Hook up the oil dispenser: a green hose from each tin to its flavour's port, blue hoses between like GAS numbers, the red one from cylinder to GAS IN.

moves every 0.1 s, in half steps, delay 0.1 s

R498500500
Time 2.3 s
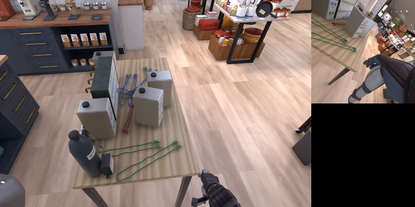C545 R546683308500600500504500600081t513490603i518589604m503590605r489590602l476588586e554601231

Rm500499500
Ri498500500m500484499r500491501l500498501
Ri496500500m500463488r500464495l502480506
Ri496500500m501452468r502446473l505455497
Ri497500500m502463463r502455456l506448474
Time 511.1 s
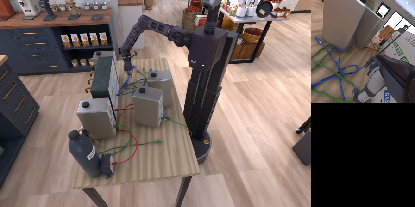C545 R450707537514599501508500400042t512502599i512577599m505537562r492534556l482533550e482614565

R501506485500494502500t501506495i501490492
R500516469501486504500t501512492i501487492
R500528449499474506500i501489493
R499536433500466508500t500509495i500498498
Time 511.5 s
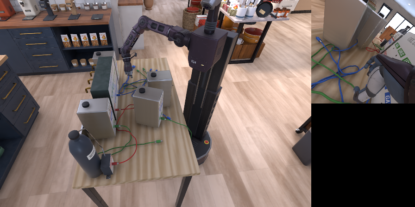C545 R450709535513599501512500401032t513508595i513568593m505537562r492534556l482533550e481616564

R500542427498462509500t500503498i500499500
R501544429498464511500t500502499i500497499m500500499r500500499
R500548439494464513500t500501500i500497500m499500500r500501500
R498548449493466516500t500499500r500500499
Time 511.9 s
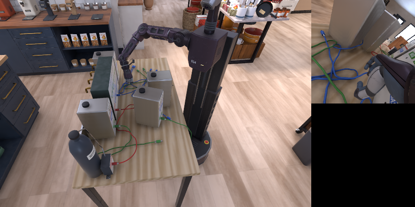C545 R449717521507600502536500407023t513515590i513564591m505537562r492534555l482533550e480630562

R499548462493472516500t500503500i500496500m500500498r500500498l500500499
R501546471494478513500t500499500i500499500m501500500r500499500l500500501
R501542484497488507500t500503499i500497499m501500499r500500499l500500499
R502538491498494502500t501500500i500501500m500500501r500500501l500500501
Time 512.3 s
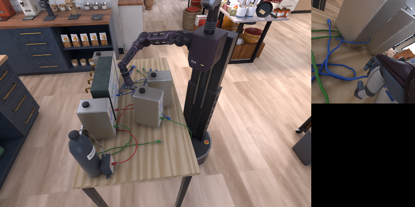C545 R449727513497600498554500416019t513517590i514560591m505537561r492534554l482533549e480643557

R502536498
R502532500500500502500r500500501
R502526500
R502516500
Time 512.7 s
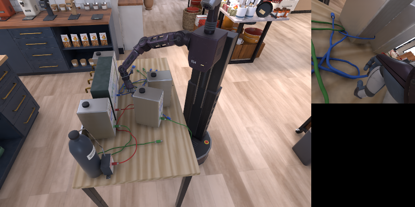C545 R449735512496600497557500418019t514517590i514561591m505537562r492534555l482533550e481650554

R502508500
hold
R502500500
hold
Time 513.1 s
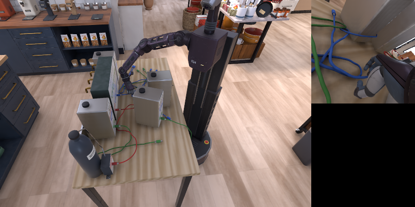C545 R449737512496600497557500418020t514517590i514561591m505537562r492534555l482533550e481652553

Rr500500501
R502500498498500502500
R499504494495498507500
R496508491492494512500
R493512487489492514500
R493512487489492514500
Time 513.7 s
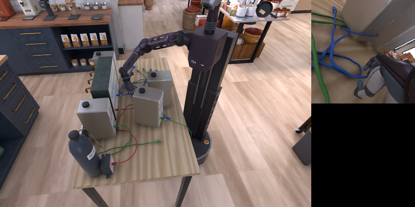C545 R448738511491599494558500419020t514517590i514561591m505537562r492534556l482533550e481653553

R496510489490494514500
R496506491492496510500
Rr500501500
hold
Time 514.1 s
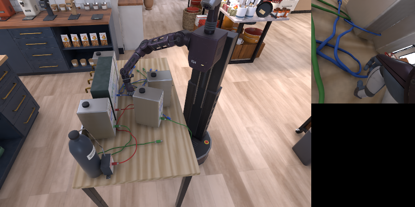C545 R446741509483598487562500421020t514517590i514561591m505537562r492534556l482533550e483655553

hold
R499504496
R499508494t500505500i500496500
hold
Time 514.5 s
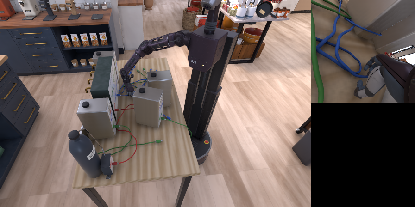C545 R446741508483597486562500421020t514517590i514561591m505537562r492534556l482533550e483655553

Ri500496500r500499500
Rt500503500i500496500
Ri500496500
Rt500502500i500496500
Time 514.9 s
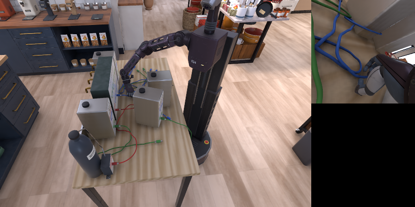C545 R446742508483597486562499421012t514522590i514556591m505537562r492534556l482533550e483656552

Rt500502500i500495500
Rt500503500
Rt500503500i500495500
Rt500503500i500495500
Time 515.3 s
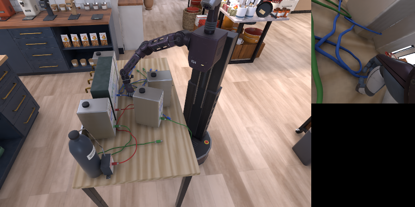C545 R446742508483597486562500421007t514525591i515551591m505537562r492533556l482533550e483656552

Rt500503500
Rt500503500i500495500
Rt500499500i500495500
Rt500498500i501495500
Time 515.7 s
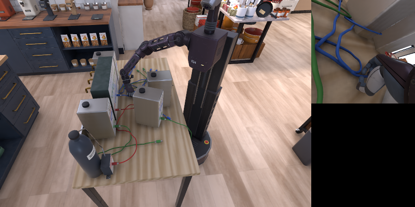C545 R446742508483597486562500421002t514527591i515546592m505537562r492533556l482533550e483656552

Ri501495499
Ri501495499
Rt500502499i500499499
Rt501506498i501497498m500500499r500501499l501500499
R502498498t501508497i501495496m500500497r500500497l501500498
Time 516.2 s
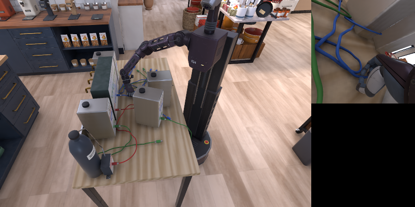C545 R446742508483597486562500421001t514525591i516542592m505537562r492533556l482533550e483656552

R500488498
R500476498m500500497r500500497l501500498
R502462498t500507498m500500497l500500498
R502456498r500500498
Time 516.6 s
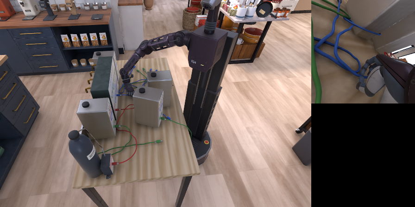C545 R446740508483597486562500422000t515527591i518541591m505537559r492534553l483533548e482655553

R502468498500500500500m500500497r500500498l500500498
Rt500507497r500500498
Rm500500498r500500498l500500498
R499498496i499494496m500500498r500500498
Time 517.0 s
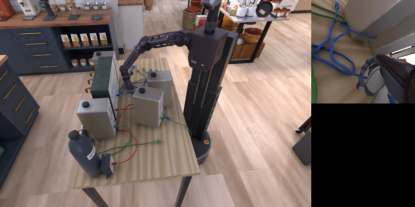C545 R446734508482597486562500422000t515527591i518541592m505537556r492534552l482533546e481649556

Rr500500498l500501498
R499494496497500505500m500501498r500500498
R497486496490498514500t500508497r500501498
R495482497483496519500r500501498l500501499
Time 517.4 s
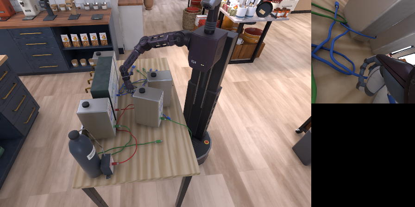C545 R446734508481597485562500422000t515527591i519541591m505537554r492534550l482534544e482649556

R495480497480494522500
R495486497485496519500t500507497i498496497m500500501r500500499
R498492498t499502498i497502499m500499504r500499502l500500501
R500498498498500502500t499496499i495513500m500499507r500499504l501498505
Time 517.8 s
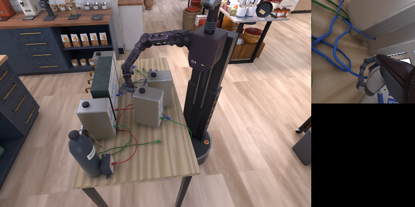C545 R444730508468591474565500424000t515528591i520541592m505538553r492535548l482535543e483645561

Rt499494500i495515500m500500506l501498506
Rt499493500i496514500m500500505
Ri498507500m500500504r500500503l500500503
Ri500502500
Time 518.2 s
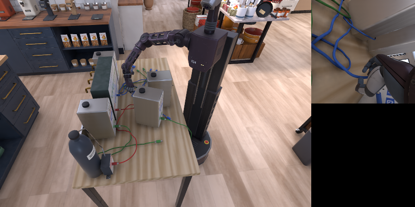C545 R444730508467590473565500424011t515523591i515555592m505537560r492534552l482533548e483645561

Rt500501500l500500501
Rr500500502
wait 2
R504510497
R504522497
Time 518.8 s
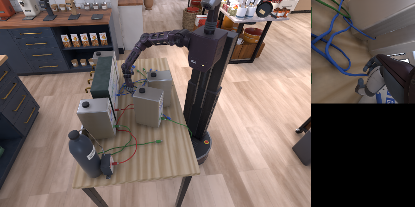C545 R444730507468591473565500424012t514522591i515557592m505537562r492534556l482533550e483645561

R505532495
R506534497500500500500
R506534497
R504528497
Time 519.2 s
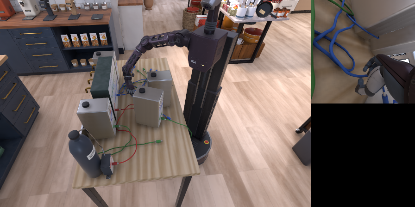C545 R445736507468591473565500424012t514522591i515557592m505537562r492534556l482533550e484651559

R504516497500500500500
R502506498
hold
hold
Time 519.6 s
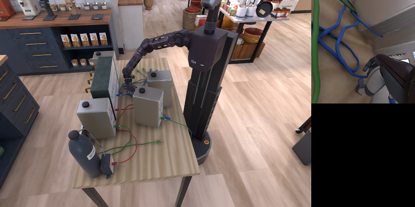C545 R445740507468591472565500424012t514522591i515557592m505537562r492534556l482533550e485654557

hold
R502504498
R500508498
R499510496
R499510496
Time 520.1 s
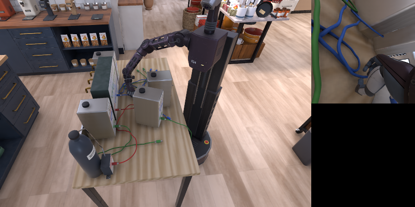C545 R445741507468591472565500424012t514522591i515557592m505537562r492534556l482533550e485655556

hold
Rr500499500
hold
Rt500504500i500495500
hold
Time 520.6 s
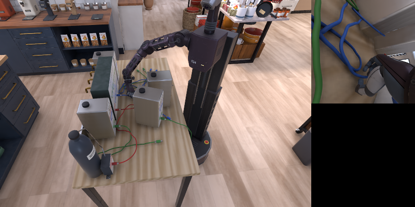C545 R444742506468591472565500424012t514522591i515557592m505537562r492534556l482533550e485657555

Rt500504500i500495500
Ri501495500
Rt500502500i501495500
Rt500498499i501495500
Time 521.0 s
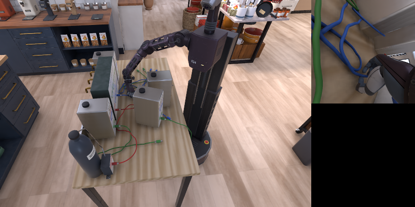C545 R444742506468591472565500424006t514526591i515551592m505537562r492533556l482533550e485657555

Rt500497499i500495500
Ri500495499
Ri500495499r500501500
Ri501495499
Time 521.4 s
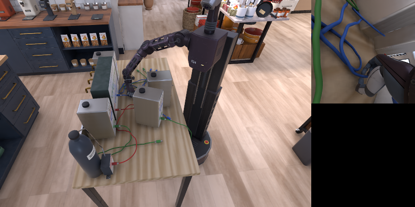C545 R444742506468591472565500424005t514523590i516546592m505537562r492533556l482533550e485657555

Ri501496499
Ri501496499
Rt500503499i500498499m500500499r500500499
Rt501506498i501496497m500500497r500500497l500500498
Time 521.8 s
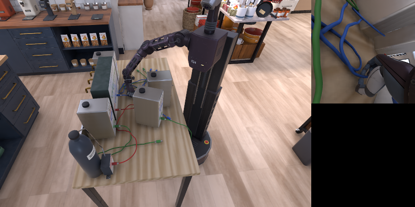C545 R444742506468591472565500424003t514523590i517540591m505537562r492534556l482533550e485657555

R502494498t501507498
R500484498i500496497m500500497l501500498
R500466500t501505499m500500497r500500498l501500498
R502450500r500500498
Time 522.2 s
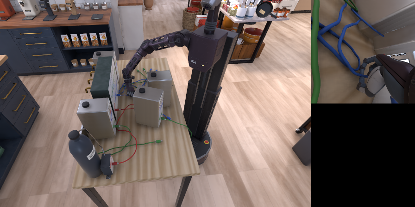C545 R444740506468591472565500424000t514527590i520540591m505537559r492534553l482533548e485656556

R502454498t501505498m500500497l500500498
R501472496t501506498i497495497r500500498l500500498
Rm500500497r500500498
Rr500500498l500500498
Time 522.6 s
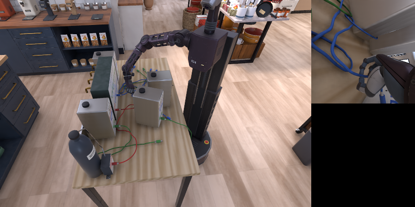C545 R445733506468591472565500424000t514527590i520541591m505537556r492534551l482533546e484648560

Ri498494496m500500498r500500498
R500500498m500501498r500500498l500501498
R502498502502502498500t501505498i499495496m500501499l500501499
R503496506501504496500m500500501r500501499
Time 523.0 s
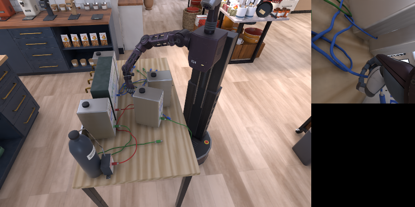C545 R444733507468591472565500424000t515526591i516541592m505537553r492535549l482534544e484648560

R505494515505506493500t500504499i501495497m500500502l500500501
R506494523507508493500m500500503r500500501
R509494527508510490500i501496497l500500502
R510492529508512488500t500503499m500500502r500499502
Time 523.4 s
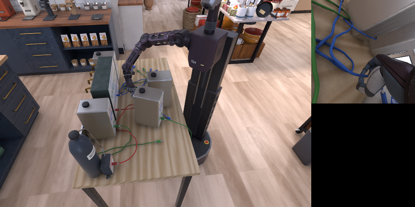C545 R445732510471593477561500421000t515526591i516541592m505537555r492535549l482534545e483646561

R510490531510514488500i501496497m500500502
R510488531510514486500l501500501
R510488531509516484500r500500501
R510488533511516482500m500499501
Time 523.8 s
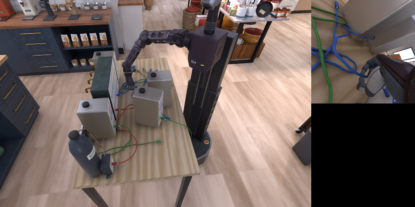C545 R447730516478596485553499415000t513527590i517541592m505537557r492534551l482534546e483641562

R508488533511516482500
R508486531509514484500l500500501
R506490521506512489500t501502500
R504492511504508491500
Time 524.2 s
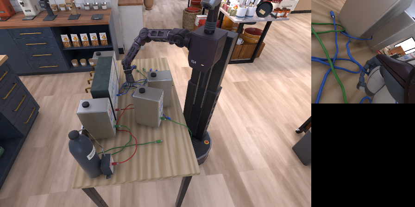C545 R448728523488599493544499410000t514528590i517539590m505536558r492534552l482534547e482636563

Rt500502500m500500501
hold
hold
R503494504502502498500t500504498i500496498m500500499l500500499
R504488509505506495500t501505498m500500497r500500498l500500498
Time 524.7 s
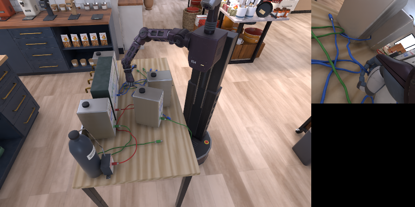C545 R449727524491599495541499409000t514529590i517539590m505536559r492534552l482534547e482635563

R504476520512512490500i501495497
R504464530517518484500r500500498l500500498
R505452536521522480500i501495497m500500497r500500498l500501498
R507444537522524475500r500501498
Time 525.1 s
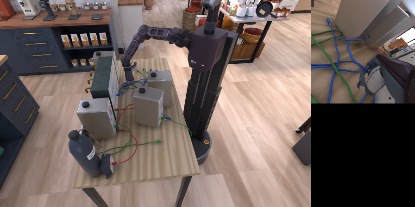C545 R449723528497600503534504406000t514530590i517539591m505537556r492534550l482534545e481630563

R510436529520522478500
R511432516515518483500m500500498r500501499l500500499
R513428495508514486500m500501498r499501499l500500499
R516426479502510491500
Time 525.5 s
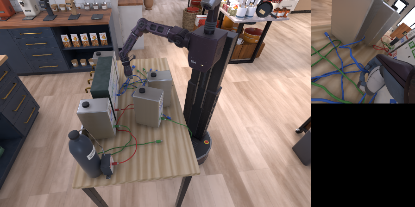C545 R450711533513598516521513403000t514530590i517539591m505537554r492535548l482535544e480617562

R516426466499506494500
R515424462497506496500
R513424463497506496500
R515426462497506496500
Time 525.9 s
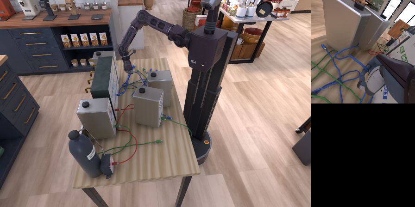C545 R453697528519597516515513402000t514530590i517539591m506538553r491536547l482535543e481603559

R514426459497508496500
R516430456497510496500
R519434450495514497500
R517442442493520497500
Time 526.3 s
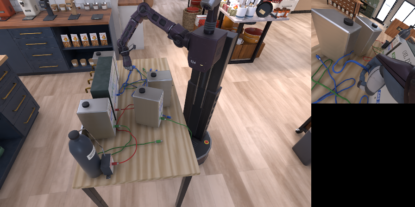C545 R455683520522597514510512401000t515531590i516540591m506538553r491536547l482535543e483591556

R516454434492524500500
R512462426492526500500
R512464424492528500500
R514462422492530500500
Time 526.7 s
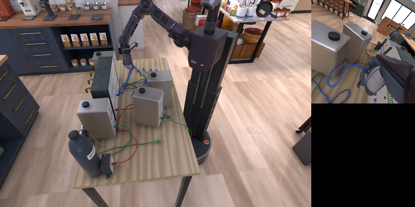C545 R458674507525597507494508401000t515531590i516540591m506538553r491536547l482535543e486584553

R516462424492530502500t501504498
R518460423490530502500
R519460427490526502500
R516462434492524502500
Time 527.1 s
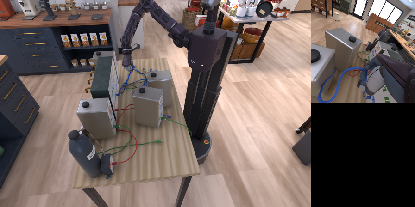C545 R459668492525597498474505404000t515531590i516540592m506538553r491536547l482535543e487579549

R513472451494518501500
R509478464494512501500i502494494
R510482478496506503500
hold
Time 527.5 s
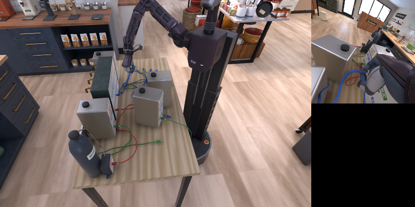C545 R461664482525596491461501408000t515532590i516540593m506538553r491536547l482535543e487576545

hold
hold
hold
R503496493498500500500
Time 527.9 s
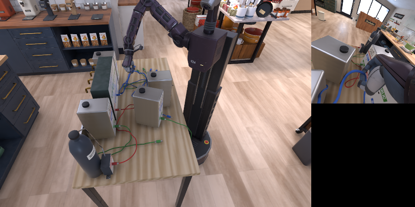C545 R461664481524597490460501408000t514532590i516540592m506538553r491536547l482535543e488575545

R500506488498502502500
R496518478498506502500
R494528469498510500500
R491536461496514499500
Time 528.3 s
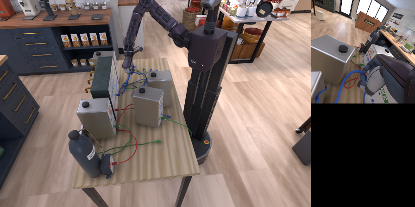C545 R460666479524597489458500409000t515532589i516540591m506538553r491536547l482535543e485577544

R487536456495516497500
R489536453495520497500
R491536451495520497500
R491538453495522495500
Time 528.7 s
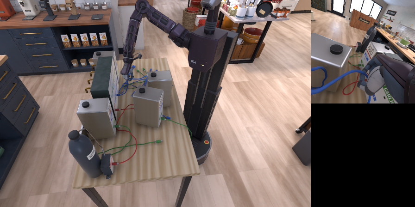C545 R458674470525596484448499414000t515531589i516539591m506538553r491536547l481535543e479585539

R489538455495520493500
R488538458495520493500
R491536461495518495500
R494526469495514497500
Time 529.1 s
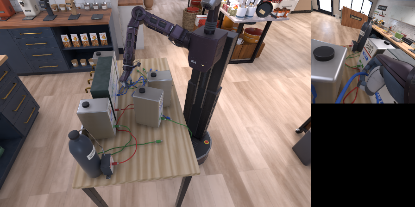C545 R455682461526594478437500423000t515531589i516539591m506538553r491536547l481535543e473594533

R496516480496510499500
R500508490
hold
hold
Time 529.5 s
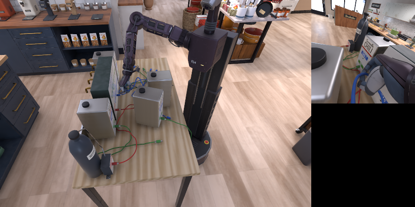C545 R454686456526593474431499428000t515531589i516539591m506538553r491536547l482535543e470600531

hold
hold
R500500510497496496500
R496500523495494493500
